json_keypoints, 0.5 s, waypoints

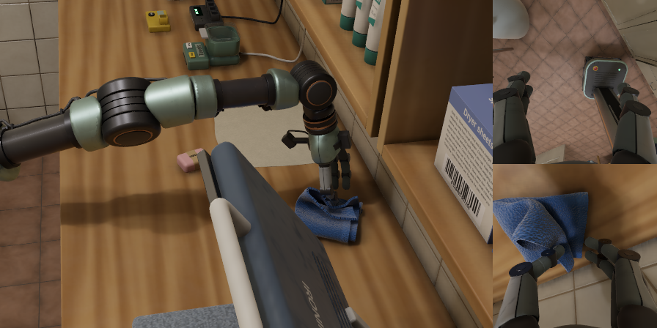R 490 -768 46, 12 -26 -96, 97 26 5, 31, tips 0 -25 145, 12 23 146, -12 23 147. L 314 326 18, 0 0 -100, 0 -100 0, 126, tips 0 75 145, 12 -74 147, -12 -74 147. Camera -523 -1192 917, 68 42 -60, 55 -84 3
{"right": {"points": [475.5, -737.4, 160.6, 465.4, -774.8, 44.3, 514.3, -761.9, 46.9], "thumb": [0.0, -24.6, 145.3], "index": [11.5, 23.1, 146.4], "middle": [-11.5, 23.1, 146.6]}, "left": {"points": [314.5, 325.7, 138.2, 314.2, 252.7, 18.2, 314.2, 398.8, 18.3], "thumb": [0.0, 75.2, 145.4], "index": [11.5, -74.1, 146.5], "middle": [-11.5, -74.1, 146.5]}}

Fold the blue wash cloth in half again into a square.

{"right": {"points": [496.2, -723.1, 180.5, 493.6, -768.3, 66.5, 542.2, -754.8, 71.3], "thumb": [0.0, -24.4, 145.4], "index": [11.5, 23.8, 146.3], "middle": [-11.5, 23.0, 146.4]}, "left": {"points": [313.8, 325.3, 138.5, 313.7, 252.3, 18.5, 313.8, 398.4, 18.5]}}
